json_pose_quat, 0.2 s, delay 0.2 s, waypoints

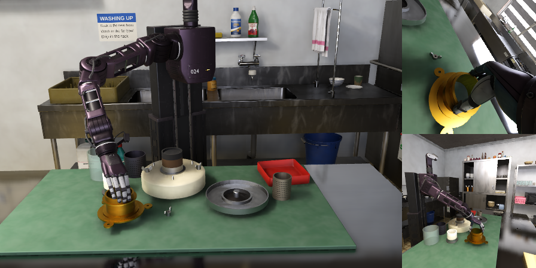R 478 -496 96, 0 0 -100, 100 3 0, 77, tips 13 -4 105, 18 85 106, 3 86 105, -11 83 102, -24 82 89. Base. Camera 1441 -785 601, -82 48 -32, 51 86 -2
{"arm": {"position": [0.478, -0.496, 0.096], "rotation": [0.001, 0.696, 0.718, 0.001], "gripper": 0.077, "thumb": [0.013, -0.004, 0.105], "index": [0.018, 0.085, 0.106], "middle": [0.003, 0.086, 0.105], "ring": [-0.011, 0.083, 0.102], "little": [-0.024, 0.082, 0.089]}, "base": [0.000, 0.000, 0.000]}

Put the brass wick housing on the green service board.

{"arm": {"position": [0.479, -0.496, 0.082], "gripper": 0.062, "thumb": [0.012, 0.041, 0.101], "index": [0.017, 0.062, 0.109], "middle": [0.005, 0.070, 0.105], "ring": [-0.011, 0.077, 0.103]}}
